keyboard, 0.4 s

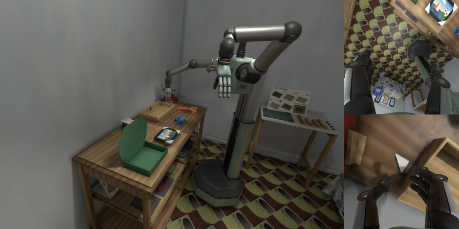R -19 708 1915, -2 100 5, 18 5 -98, 38, tips 0 -29 145, 23 27 146, 0 27 146, -23 27 147. L 284 275 924, 0 100 0, -11 0 99, 126, tips 0 76 145, 23 -74 147, 0 -74 147, -23 -74 147. Base. Camera 798, 3 43 90, 100 -6 0

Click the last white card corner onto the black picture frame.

R> d21 f9 w21 k1
